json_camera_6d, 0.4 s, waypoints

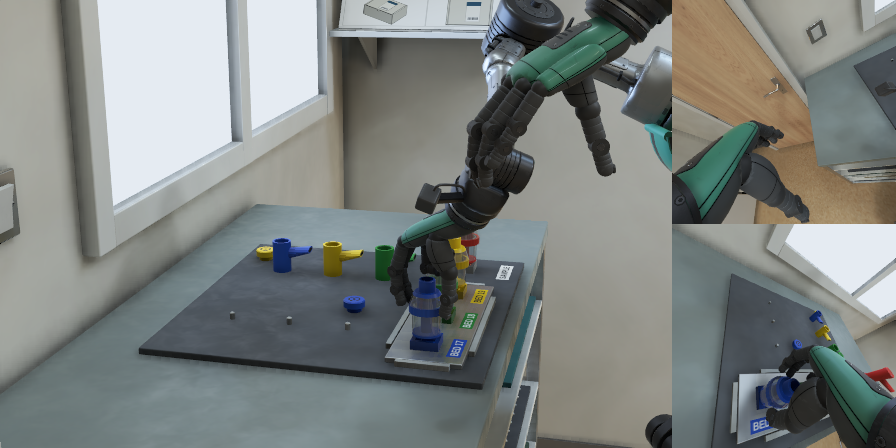R 115 99 1348, 1 96 28, -66 -20 73, 55, tips 16 12 124, 24 82 125, 7 82 125, -10 40 66, -22 39 60. L 187 -52 948, 2 96 28, 99 -5 10, 96, tips 15 12 123, 21 -106 124, 4 -106 125, -13 -107 122, -28 -104 102. Base. Camera 553, -2 -96 -28
{"right": {"position": [0.115, 0.099, 1.348], "rotation": [-0.755, 0.194, -0.626, -0.656, -0.202, 0.728], "gripper": 0.055, "thumb": [0.016, 0.012, 0.124], "index": [0.024, 0.082, 0.125], "middle": [0.007, 0.082, 0.125], "ring": [-0.010, 0.040, 0.066], "little": [-0.022, 0.039, 0.060]}, "left": {"position": [0.187, -0.052, 0.948], "rotation": [-0.109, -0.276, 0.955, 0.994, -0.054, 0.098], "gripper": 0.096, "thumb": [0.015, 0.012, 0.123], "index": [0.021, -0.106, 0.124], "middle": [0.004, -0.106, 0.125], "ring": [-0.013, -0.107, 0.122], "little": [-0.028, -0.104, 0.102]}, "base": [0.000, 0.000, 0.000]}

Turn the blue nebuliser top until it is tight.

{"right": {"position": [0.114, 0.100, 1.347], "rotation": [0.037, 0.281, -0.959, -0.999, 0.025, -0.031], "gripper": 0.055, "thumb": [0.016, 0.012, 0.124], "index": [0.024, 0.082, 0.125], "middle": [0.007, 0.082, 0.125], "ring": [-0.010, 0.040, 0.065], "little": [-0.021, 0.039, 0.060]}, "left": {"position": [0.187, -0.053, 0.949], "rotation": [-0.109, -0.275, 0.955, 0.994, -0.054, 0.098], "gripper": 0.096, "thumb": [0.015, 0.012, 0.123], "index": [0.021, -0.106, 0.124], "middle": [0.004, -0.106, 0.125], "ring": [-0.013, -0.107, 0.122], "little": [-0.028, -0.104, 0.102]}, "base": [0.000, 0.000, 0.000]}
